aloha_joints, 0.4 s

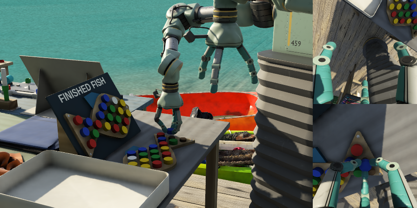R joints 73 78 -111 120 -134 70 60, 312 -412 50, 0 0 -100, -87 49 0, 23, tips 0 -18 145, 17 11 146, -18 10 146. L joints 100 13 -86 97 -119 117 -44, 453 -7 340, 0 0 -100, 0 -100 0, 142, tips 0 82 147, 71 -41 147, -71 -41 147. Torso joints 477. Base. Camera 1198 739 601, -56 -78 -30, -81 58 -1
[1.748, 0.223, -1.496, 1.701, -2.070, 2.041, -0.762, 1.00, 0.000, 0.082, 0.147, 0.071, -0.041, 0.147, -0.071, -0.041, 0.147, 1.269, 1.363, -1.945, 2.089, -2.344, 1.220, 1.040, 0.16, 0.000, -0.018, 0.145, 0.017, 0.011, 0.146, -0.018, 0.010, 0.146, 0.477, 0.000, 0.000, 0.000]

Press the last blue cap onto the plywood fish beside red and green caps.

[1.748, 0.223, -1.495, 1.702, -2.070, 2.041, -0.761, 1.00, 0.000, 0.082, 0.147, 0.071, -0.041, 0.147, -0.071, -0.041, 0.147, 1.260, 1.348, -1.942, 2.096, -2.356, 1.221, 1.057, 0.06, 0.000, 0.004, 0.134, -0.010, -0.006, 0.126, 0.011, -0.006, 0.127, 0.477, 0.000, 0.000, 0.000]
